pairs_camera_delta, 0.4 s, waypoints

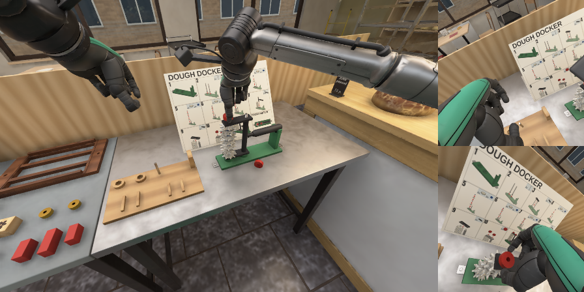R 28 -93 460, 4 77 64, 0 -64 77, 20, tips 14 23 124, 17 71 125, 6 45 70, -10 42 61, -22 41 55. L -170 -91 337, 29 67 68, 35 59 -73, 25, tips 16 -19 106, 16 -75 108, 7 -44 74, -10 -40 66, -21 -40 59. Base. Head 10 24. Camera 418, -5 -77 -64

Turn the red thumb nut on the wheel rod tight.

R: position x=+0 y=+0 z=+0 rotation rx=+0.2 ry=+0.0 rz=+0.4 grip=-16 thumb thumb_x=-14 thumb_y=+12 thumb_z=+0 index index_x=+14 index_y=-11 index_z=-1 middle middle_x=+0 middle_y=+0 middle_z=-1 ring ring_x=+0 ring_y=+0 ring_z=+0 little little_x=+1 little_y=+0 little_z=-2 | L: position x=+0 y=+0 z=+0 rotation rx=-0.1 ry=-0.1 rz=+0.6 grip=-1 thumb thumb_x=+0 thumb_y=+0 thumb_z=+0 index index_x=+0 index_y=-1 index_z=+1 middle middle_x=+0 middle_y=+1 middle_z=-1 ring ring_x=+0 ring_y=+0 ring_z=+0 little little_x=-1 little_y=+0 little_z=-1 | base forward=+0 left=+0 turn_left=+0.0 | head pan=-0.1 tilt=+0.0
